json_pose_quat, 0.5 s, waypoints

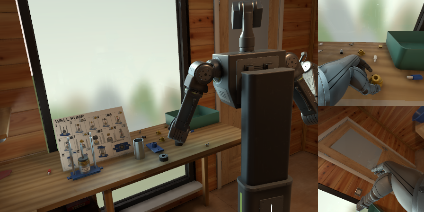R 400 -434 461, 75 65 12, 66 -74 -16, 81, tips 13 -10 103, 18 89 104, 3 90 105, -11 90 102, -24 88 86. L 545 213 33, 41 -47 -78, -75 -66 0, 25, tips 13 -13 105, 13 -65 105, 5 -37 62, -9 -34 56, -18 -33 50. Base. Camera -973 601 656, 95 -17 -26, -20 -98 -8
{"right": {"position": [0.400, -0.434, 0.461], "rotation": [0.315, -0.637, -0.180, -0.680], "gripper": 0.081, "thumb": [0.013, -0.010, 0.103], "index": [0.018, 0.089, 0.104], "middle": [0.003, 0.090, 0.105], "ring": [-0.011, 0.090, 0.102], "little": [-0.024, 0.088, 0.086]}, "left": {"position": [0.545, 0.213, 0.033], "rotation": [0.139, 0.860, -0.388, 0.303], "gripper": 0.025, "thumb": [0.013, -0.013, 0.105], "index": [0.013, -0.065, 0.105], "middle": [0.005, -0.037, 0.062], "ring": [-0.009, -0.034, 0.056], "little": [-0.018, -0.033, 0.050]}, "base": [0.000, 0.000, 0.000]}

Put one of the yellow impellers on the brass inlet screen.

{"right": {"rotation": [0.315, -0.637, -0.181, -0.680]}, "left": {"position": [0.548, 0.210, 0.028], "rotation": [0.138, 0.860, -0.388, 0.303], "gripper": 0.020, "thumb": [0.013, -0.020, 0.105], "index": [0.013, -0.060, 0.105], "middle": [0.005, -0.037, 0.063], "ring": [-0.009, -0.034, 0.055]}}
